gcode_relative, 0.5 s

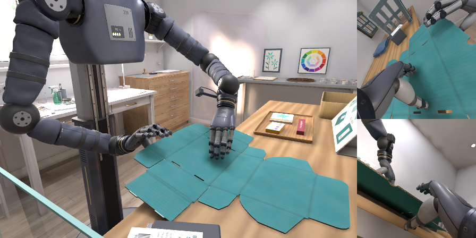R 359 -87 907, 95 -2 -30, 30 -1 96, 96, tips 15 -10 124, 21 104 125, 4 104 125, -13 104 122, -28 103 103. L 481 43 885, 0 0 -100, -24 97 0, 89, tips 15 5 125, 21 -98 125, 4 -99 126, -12 -99 122, -28 -99 105. Base. Camera 755 -584 1195, -54 79 -29, 83 56 -2

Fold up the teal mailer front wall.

T1 G91 G1 X-2.5 Y-0.4 Z-17.8 A-0.3 B-2.3 C0.1 S96.0
T2 G91 G1 X-3.4 Y0.1 Z-27.7 A0.0 B0.0 C0.0 S87.9
T2 M100 (middle) -1.0 -0.2 -0.3
